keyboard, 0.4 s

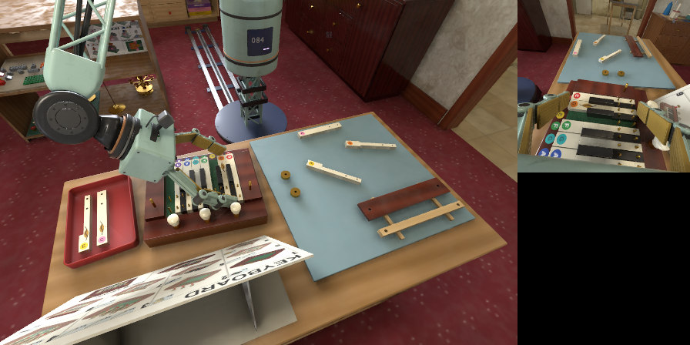R -74 498 390, 72 67 17, 23 0 -97, 159. Camera 1332, 2 78 62, 100 -2 0

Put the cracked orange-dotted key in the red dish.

> r14 x10
